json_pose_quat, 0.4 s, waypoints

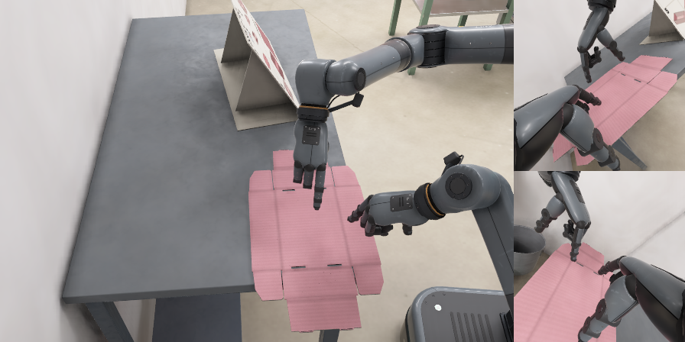R 597 3 107, 3 4 -100, 6 100 4, 71, tips 17 -13 122, 29 105 124, 6 44 75, -13 40 67. L 462 85 80, 5 -14 -99, -100 5 -6, 67, tips 17 11 122, 29 -101 125, 6 -44 75, -13 -40 67. Base. Camera 628 674 845, 9 -68 -72, -99 -10 -3
{"right": {"position": [0.597, 0.003, 0.107], "rotation": [0.013, 0.030, 0.999, 0.020], "gripper": 0.071, "thumb": [0.017, -0.013, 0.122], "index": [0.029, 0.105, 0.124], "middle": [0.006, 0.044, 0.075], "ring": [-0.013, 0.040, 0.067]}, "left": {"position": [0.462, 0.085, 0.080], "rotation": [0.029, 0.684, -0.725, 0.067], "gripper": 0.067, "thumb": [0.017, 0.011, 0.122], "index": [0.029, -0.101, 0.125], "middle": [0.006, -0.044, 0.075], "ring": [-0.013, -0.040, 0.067]}, "base": [0.000, 0.000, 0.000]}

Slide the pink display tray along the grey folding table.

{"right": {"position": [0.594, -0.005, 0.108], "rotation": [0.000, 0.019, 1.000, 0.008], "index": [0.029, 0.105, 0.123], "middle": [0.006, 0.043, 0.075]}, "left": {"position": [0.463, 0.085, 0.080], "thumb": [0.017, 0.012, 0.122], "index": [0.029, -0.103, 0.125], "middle": [0.006, -0.044, 0.076]}}
